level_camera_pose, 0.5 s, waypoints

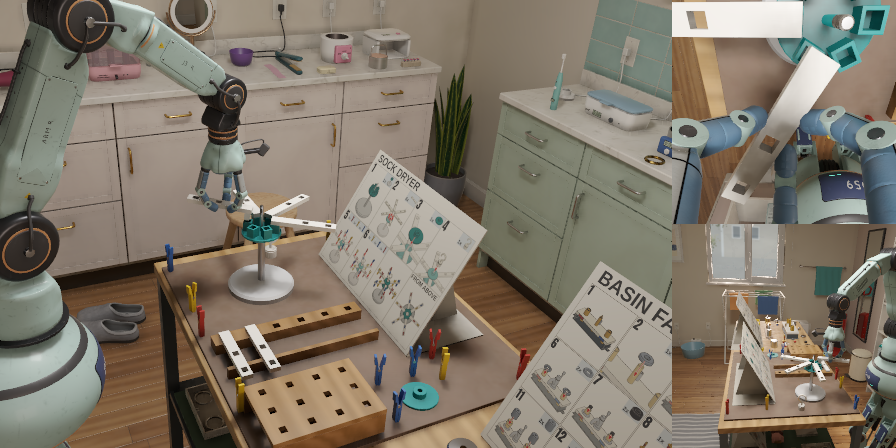R -201 692 1334, -1 100 3, -7 3 -100, 27, tips 0 -22 147, 17 12 146, -18 12 146. Base. Camera 910, 3 48 88, 100 -6 0
R450673584499600503493503400027t500500500i500500500m500500500 B500500500

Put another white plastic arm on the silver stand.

R449673584502600504493505400012t500506497i498496499m503497498 B501500500
